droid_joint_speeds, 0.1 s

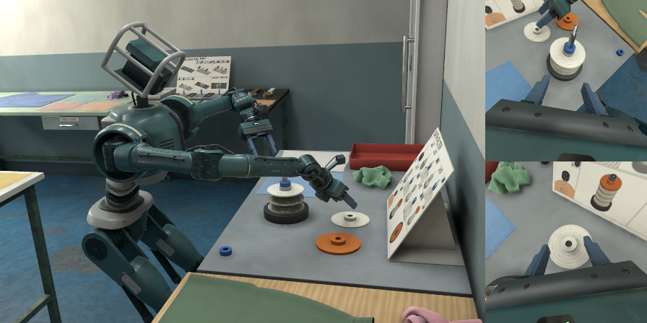R joints 91 16 -105 55 116 -35 -22, 694 -24 73, 45 54 -71, 76 -65 -1, 66. L joints 93 65 -82 135 82 -55 24, 411 115 182, 45 -55 -70, -77 -63 0, 62. Torso joints 281. Base. Camera 823 -1546 712, -27 91 -31, 96 27 -6

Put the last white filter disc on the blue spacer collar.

[-0.19, -0.24, 0.13, -0.42, 0.05, -0.05, -0.24, 0.40, 0.00, -0.01, 0.00, 0.00, 0.00, 0.00, 0.01, 0.44, 0.000, 0.000, 0.000, 0.00]
